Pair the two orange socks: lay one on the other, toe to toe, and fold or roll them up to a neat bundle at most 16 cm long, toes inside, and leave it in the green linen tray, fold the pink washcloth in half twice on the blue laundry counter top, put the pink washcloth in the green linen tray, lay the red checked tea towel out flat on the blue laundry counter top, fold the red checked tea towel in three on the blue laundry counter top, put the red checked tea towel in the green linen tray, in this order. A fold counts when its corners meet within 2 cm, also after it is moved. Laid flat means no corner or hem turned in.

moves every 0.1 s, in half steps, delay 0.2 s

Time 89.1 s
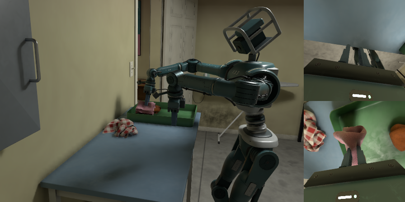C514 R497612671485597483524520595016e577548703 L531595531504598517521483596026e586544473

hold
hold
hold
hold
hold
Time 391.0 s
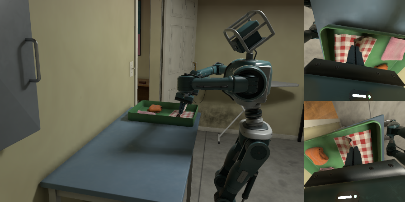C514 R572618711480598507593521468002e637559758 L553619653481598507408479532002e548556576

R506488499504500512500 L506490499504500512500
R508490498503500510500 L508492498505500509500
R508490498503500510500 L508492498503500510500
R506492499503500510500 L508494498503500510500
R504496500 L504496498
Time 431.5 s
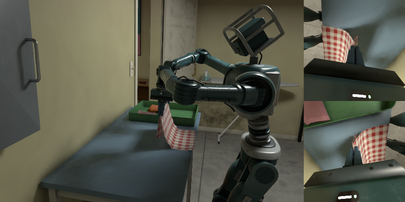C514 R529595626497600501598503480003e585529676 L517595561496600501402496521002e535548487

hold
hold
hold
hold
hold
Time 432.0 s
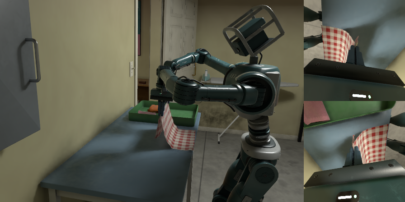C514 R529595626497600501598503480003e585529676 L517595561496600501402496521002e535548487

hold
hold
hold
hold
hold
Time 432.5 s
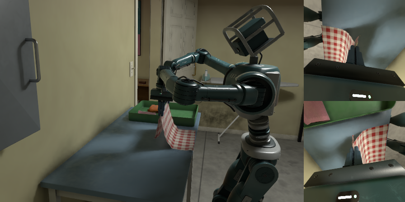C514 R529595626497600501598503480003e585529676 L517595561496600501402496521002e535548487

hold
hold
hold
hold
hold
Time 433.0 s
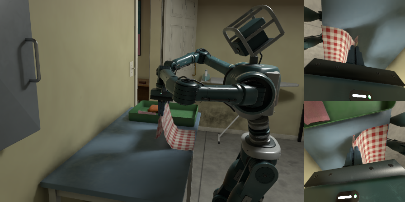C514 R529595626497600501598503480003e585529676 L517595561496600501402496521002e535548487

hold
hold
hold
hold
R484502504499500498500 L481502503498500496500
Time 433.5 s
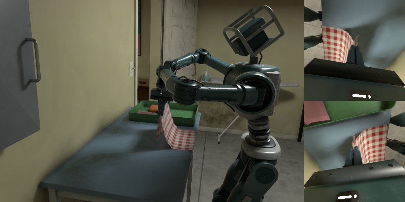C514 R529595626497600501598503480003e585529676 L517595561496600501402496521002e535548487

R468502508498500496500 L463502508
R462504509500500496500 L457504509500498496500
R470504507500500496500 L465504507500498496500
R497514499500500500500 L494514501500500500500
R527528495501500506500e515498515 L524528494499500507500
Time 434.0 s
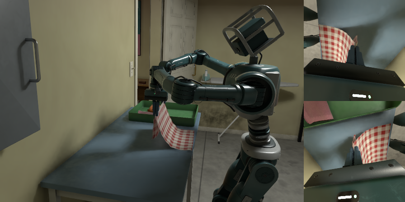C514 R522595627499600500598501479003e582530673 L510596562500600500402500520002e534548491

R547536491502500512500 L545536490502500512500
R555534489503500514500 L554536490503500514500
R559530487503500514500 L559530487504500516500
R563524487504500516500 L562524485504500516500
R565522486505500518500 L563524487504500516500
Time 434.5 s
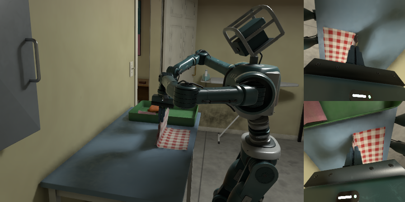C514 R532603625491600502597509480003e585531677 L519604561490599502403490520002e535551486

R563524487503500519500 L562524488505500518500
R558530490503500519500e513506511 L555530489503500519500e505506488
R552536491505500518500e503506505 L551536489503500519500
R545540490504500516500e493512499 L545538490503500519500
R540542490504500516500 L538542491504500516500
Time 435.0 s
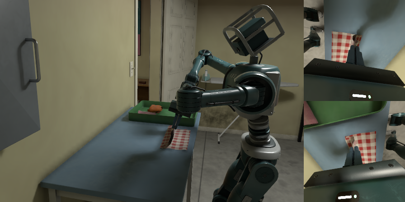C514 R549611622473596506594528480003e592531683 L536611557473596505406472520002e538554480

R533542494503500514500 L530544493503500514500
R527544495502500512500 L526544493503500514500
R519542497503500510500 L521542496502500512500
R514540497503500510500 L516540496502500508500
R512538498502500508500 L512538496501500506500
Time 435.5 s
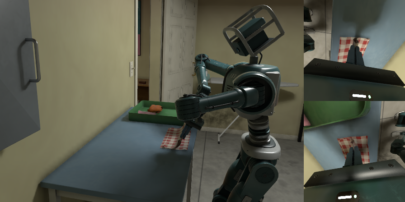C514 R558623620460591508589541482003e588538682 L545623555459591509411458518002e537562482

R511534499501500506500 L508534498501500506500
R506520499e496528502 L504520500
hold
hold
L500500500501500502500
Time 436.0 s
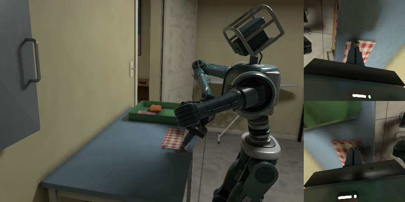C514 R561631619454589509587547482003e584548681 L548631555455589509413454518002e538569484

hold
hold
R504504500498500496500 L505504497498500496500
R511508499499500494500 L510508497498500492500
R512510498498500492500 L510510497498500492500
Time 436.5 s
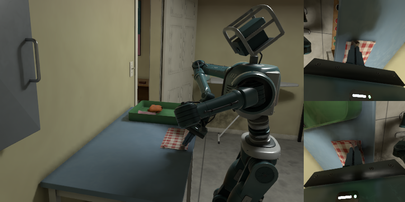C514 R561631619455589509587546482003e584548681 L548631555454588510413453518002e538569484

R512510498497500490510 L512510496498500492511
R512504498500500491500 L512504498497500490500
R512498496500500491518 L512498498497500490521
R512494496497500490500 L512494498498500492500
R512494498497500490500 L512494498500500491500
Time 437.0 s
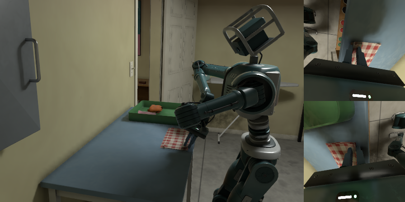C514 R564633618462592508590539481017e584548681 L551633554462592507410462519017e538570484

R511494499498500492500 L511494499500500491500
R510494497498500492500 L510494497498500492500
R510490497497500490500 L510490497497500490500
R508482498499500489500 L508482498496500488500
R498456501498500488503 L498458501497500486500e496462493
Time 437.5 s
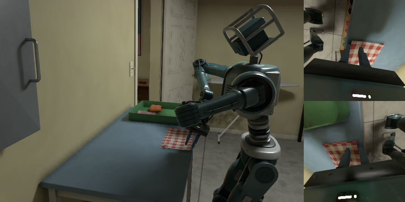C514 R567631618470595506593530481026e586546682 L554631553470595506407469519025e538569483

R481438503498500483515 L482436505498500483511
R451452510496500475500 L455450512494500476500
R426476514493500470511 L433476519493500470516
R427492511492500472500 L436492520494500471500
R447498507494500480500e480502483 L452498516496500479500
